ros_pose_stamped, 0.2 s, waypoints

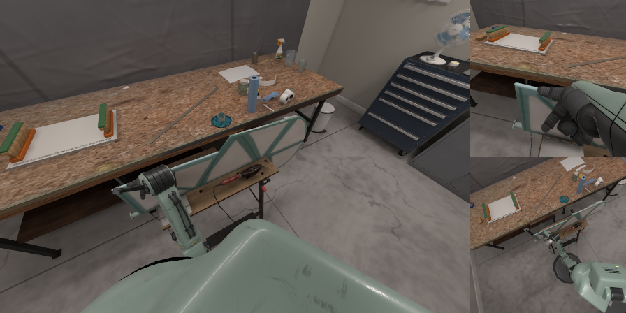R 530 -125 996, 18 44 -88, 79 -60 -14, 0, tips 69 101 108, 21 69 152, 8 52 90, -13 48 80. Base. Head -60 50. Camera 69 -66 1604, 32 -55 -77, -86 -51 0
pose: {position: {x: 0.5305, y: -0.1253, z: 0.9962}, orientation: {x: -0.876, y: -0.414, z: -0.184, w: 0.167}}
gripper: {position: 0.0000}
thumb: {thumb_x: 0.0692, thumb_y: 0.1014, thumb_z: 0.1083}
index: {index_x: 0.0211, index_y: 0.0691, index_z: 0.1519}
middle: {middle_x: 0.0077, middle_y: 0.0524, middle_z: 0.0899}
ring: {ring_x: -0.0135, ring_y: 0.0483, ring_z: 0.0800}
base: {forward: 0.0000, left: 0.0000, turn_left: 0.000}
head: {pan: -1.041, tilt: 0.878}

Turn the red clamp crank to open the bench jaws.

pose: {position: {x: 0.5195, y: -0.1467, z: 0.9898}, orientation: {x: -0.897, y: -0.345, z: -0.205, w: 0.187}}
thumb: {thumb_x: 0.0382, thumb_y: 0.0553, thumb_z: 0.0973}
index: {index_x: 0.0156, index_y: 0.0661, index_z: 0.1499}
middle: {middle_x: 0.0082, middle_y: 0.0519, middle_z: 0.0895}
ring: {ring_x: -0.0135, ring_y: 0.0483, ring_z: 0.0799}
base: {forward: 0.0002, left: 0.0000, turn_left: 0.000}
head: {pan: -1.039, tilt: 0.878}
